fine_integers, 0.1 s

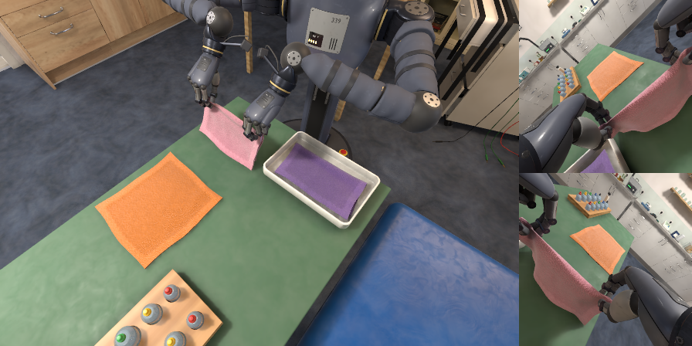R 458 -236 120, 2 0 -100, 100 -9 2, 3, tips 16 41 122, 23 60 124, 6 58 124, -10 43 56, -22 42 51. L 508 -44 121, 2 -1 -100, -92 39 -2, 4, tips 15 -42 122, 23 -61 125, 6 -60 124, -10 -43 56, -22 -42 51. Base. Camera 959 199 679, -49 -26 -83, -46 89 0
45824,-23601,12016,23130,21089,165,310,1608,4098,12240,2299,5981,12420,622,5836,12421,-1000,4263,5562,-2186,4176,5068,50792,-4420,12139,-17240,26163,-284,395,1496,-4171,12176,2317,-6118,12479,589,-6014,12402,-996,-4317,5593,-2187,-4185,5073,0,0,0

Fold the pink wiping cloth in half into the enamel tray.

45838,-23612,13900,23124,21093,161,0,1616,4870,11947,2288,5637,12344,599,5427,12254,-1050,4219,5619,-2146,4176,5059,50710,-4459,14024,-17354,26087,-281,0,1597,-4656,11998,2240,-5636,12306,569,-5542,12197,-1012,-4271,5558,-2120,-4103,5146,-1,0,0
